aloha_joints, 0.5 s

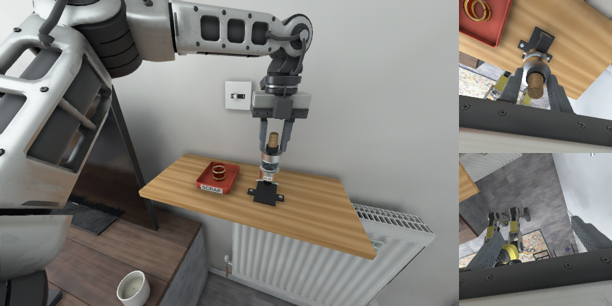R joints -4 146 18 67 142 -115 1, 341 -391 1299, 0 0 -100, 0 -100 0, 110. L joints 135 20 -121 80 -47 88 71, 467 109 1111, 0 0 -100, 41 -91 0, 39. Torso joints 368. Base. Head 28 28. Camera 120 43 1269, 78 42 -47, 47 -88 0
[2.351, 0.357, -2.105, 1.389, -0.828, 1.543, 1.236, 0.36, -0.073, 2.550, 0.320, 1.161, 2.486, -2.012, 0.020, 1.00, 0.368, 0.000, 0.000, 0.000, 0.492, 0.488]

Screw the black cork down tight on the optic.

[2.408, 0.322, -2.204, 1.391, -0.749, 1.493, 2.251, 0.36, -0.072, 2.549, 0.320, 1.164, 2.486, -2.010, 0.020, 1.00, 0.369, 0.000, 0.000, 0.000, 0.489, 0.488]
